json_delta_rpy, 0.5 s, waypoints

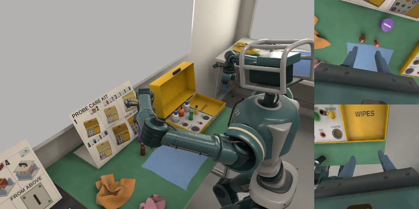R 336 -366 984, 2 -1 -100, 20 -98 1, 61. L 508 191 952, 2 -1 -100, -1 -100 1, 47. Base. Camera -109 932 1753, 49 -67 -56, -81 -59 0

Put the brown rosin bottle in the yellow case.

{"right": {"position": {"x": 0.0, "y": -0.2, "z": -0.3}}, "left": {"position": {"x": 3.9, "y": 18.6, "z": -44.2}, "rotation": {"roll": 0.1, "pitch": 0.0, "yaw": 0.1}}}
